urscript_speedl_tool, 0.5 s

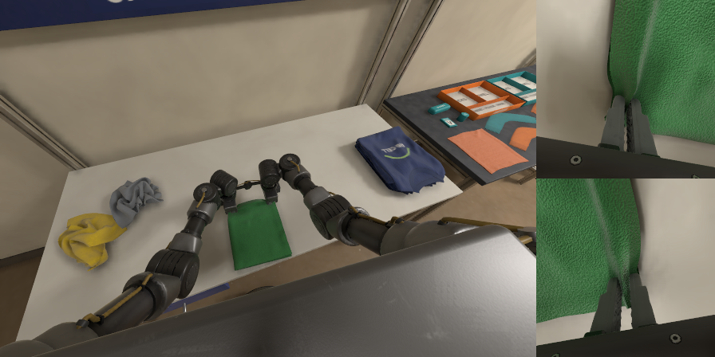R 3 764 425, 0 100 0, -25 0 97, 11. L -155 764 382, 0 100 1, 24 1 -97, 5. Base. Head -14 54. Camera 1604, 0 81 58, 100 0 0

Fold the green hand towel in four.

speedl(in_tool([0.001, -0.007, -0.029, -0.21, 0.01, 0.00]), a=5) # right
rq_move(235) # right
speedl(in_tool([-0.001, 0.004, -0.031, 0.19, 0.01, 0.00]), a=5) # left
rq_move(243) # left
set_base([0.000, 0.000, 0.000])
set_head([0.00, 0.00])
